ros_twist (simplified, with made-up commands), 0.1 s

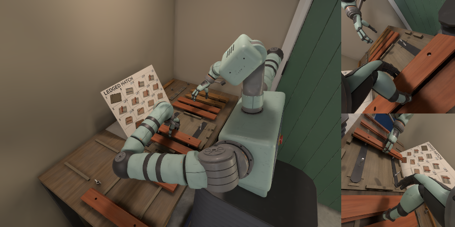R 390 -340 121, 0 0 -100, 64 77 0, 70, tips 12 -2 104, 18 80 105, 3 81 105. L 406 -47 63, 1 11 -99, 0 99 11, 53, tips 13 -6 105, 18 -71 106, 3 -71 105. Base. Camera 57 564 713, 41 -68 -60, -85 -52 1

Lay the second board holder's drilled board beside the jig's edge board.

right_twist: {linear: {x: 0.000, y: 0.000, z: 0.000}, angular: {x: 0.00, y: 0.00, z: 0.00}}
right_gripper: {position: 0.070}
right_thumb: {thumb_x: 0.000, thumb_y: 0.000, thumb_z: 0.000}
right_index: {index_x: 0.000, index_y: 0.000, index_z: 0.000}
right_middle: {middle_x: 0.000, middle_y: 0.000, middle_z: 0.000}
left_twist: {linear: {x: -0.001, y: -0.001, z: -0.049}, angular: {x: 0.00, y: 0.00, z: 0.00}}
left_gripper: {position: 0.038}
left_thumb: {thumb_x: 0.000, thumb_y: 0.000, thumb_z: 0.000}
left_index: {index_x: 0.000, index_y: 0.000, index_z: 0.000}
left_middle: {middle_x: 0.000, middle_y: 0.000, middle_z: 0.000}
cmd_vel: {linear: {x: 0.000, y: 0.000}, angular: {z: 0.00}}
